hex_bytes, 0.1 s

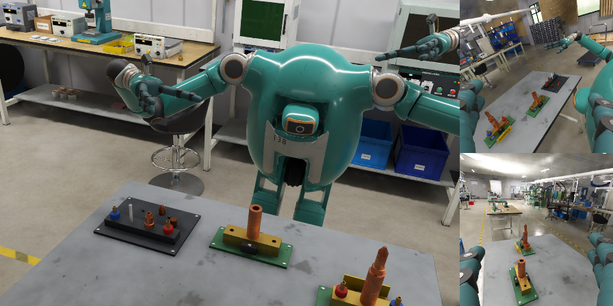R -113 345 896, 73 7 -68, -67 -11 -73, 126, tips 0 -75 146, 12 74 147, -12 74 147. L 470 231 1039, -89 19 -41, -33 34 88, 126, tips 0 75 145, 12 -74 147, -12 -74 147. Base. Camera 681, 3 47 88, 100 -6 0

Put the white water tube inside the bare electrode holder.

7E18108067E77E280A00080080D8008007F38008007F3800800800800800800800000800800800800800800800800800800800800
